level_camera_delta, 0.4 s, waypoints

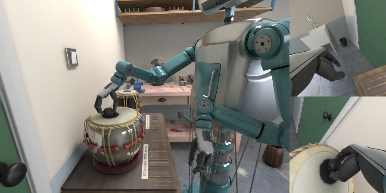R -184 245 629, 0 100 0, -88 0 -48, 41, tips 14 18 124, 21 74 125, 4 74 125. L 166 387 421, -34 94 -4, -11 0 99, 11, tips 15 -29 125, 15 -65 126, 6 -44 74. Base. Camera 526, -1 27 96, 100 3 0

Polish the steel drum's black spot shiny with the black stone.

R527507509500500500485t506541486i498474492m501486495 L500500500500500500499t500500500i500500500m500500500 B500500500
